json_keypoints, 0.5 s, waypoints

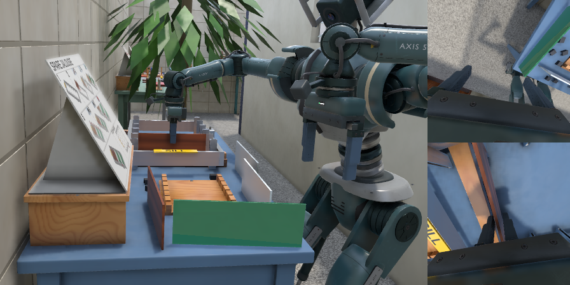R 384 -454 85, 1 0 -100, -21 -98 0, 19. L 338 362 224, 0 1 -100, 0 -100 -1, 110. Base. Camera 800 956 417, -37 -90 -22, -93 37 5
{"right": {"points": [382.9, -453.8, 205.4, 387.6, -435.2, 85.4, 379.5, -472.8, 85.4]}, "left": {"points": [338.6, 360.4, 343.6, 338.2, 296.7, 222.9, 338.0, 426.7, 224.3]}, "base": [0.0, 0.0, 0.000]}

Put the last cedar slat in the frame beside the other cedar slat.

{"right": {"points": [382.1, -453.2, 216.4, 387.4, -433.7, 96.4, 378.9, -473.2, 96.4]}, "left": {"points": [338.5, 360.5, 343.9, 338.2, 296.8, 223.2, 338.0, 426.8, 224.6]}, "base": [-0.1, 0.0, 0.000]}
